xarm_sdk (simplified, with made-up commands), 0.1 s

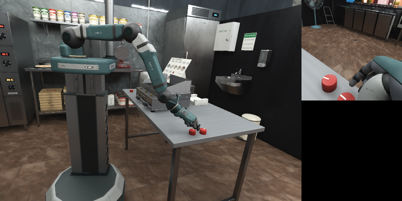R 228 674 823, -33 44 -83, 80 60 0, 31, tips 15 15 124, 15 78 125, 6 44 74. Base. Camera 1028 383 1205, -96 6 -29, 5 100 6
arm.set_servo_cartesian([227.8, 673.8, 823.4, -179.8, -33.5, 126.7])
arm.set_gripper_position(272)
arm.move_thumb(15.0, 15.2, 124.4)
arm.move_index(15.3, 77.8, 125.3)
arm.move_middle(6.0, 44.1, 73.8)
base.move(0.0, 0.0, 0.0)

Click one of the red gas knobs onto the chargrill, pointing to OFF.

arm.set_servo_cartesian([228.0, 673.1, 805.3, -180.1, -33.1, 127.1])
arm.set_gripper_position(273)
arm.move_thumb(15.2, 15.0, 124.4)
arm.move_index(15.4, 78.0, 125.3)
arm.move_middle(6.0, 44.0, 73.8)
base.move(0.1, 0.0, 0.0)
